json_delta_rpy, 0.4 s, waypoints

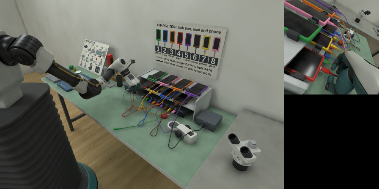R 403 -584 833, 15 -14 -98, -67 -74 0, 6, tips 17 32 106, 18 62 108, 7 43 74, -10 40 66, -22 39 60. Base. Camera -634 -709 1442, 85 8 -52, 7 -100 -4

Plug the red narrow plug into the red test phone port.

{"arm": {"position": {"x": -0.2, "y": -0.1, "z": 0.1}, "grip": 0.00, "thumb": {"thumb_x": 0.0, "thumb_y": 4.0, "thumb_z": 0.0}, "index": {"index_x": 1.1, "index_y": -8.6, "index_z": 0.2}, "middle": {"middle_x": 0.0, "middle_y": 0.8, "middle_z": -0.4}, "ring": {"ring_x": -0.1, "ring_y": 0.0, "ring_z": -0.2}, "little": {"little_x": 0.2, "little_y": 0.0, "little_z": 0.1}}, "base": {"forward": 0.0, "left": -0.1, "turn_left": 0.0}}
